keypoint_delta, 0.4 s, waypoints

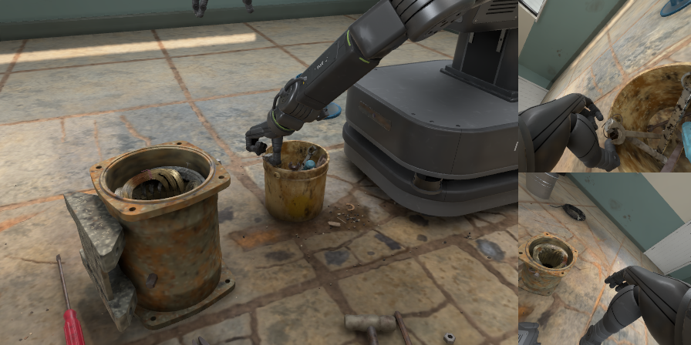R -66 153 873, 0 100 0, -95 0 -32, 81, tips 13 -10 103, 18 89 104, 3 90 105, -11 90 102, -24 88 86. L 9 472 853, -9 100 -2, 64 4 -76, 21, tips 13 -16 90, 14 -62 91, 5 -37 61, -8 -34 53, -18 -33 48. Camera 613, 0 51 86, 100 1 0

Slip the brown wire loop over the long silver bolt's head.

R500499500 L494488492500500500500500500t500499500i500500500m500500501r500500502l500500501
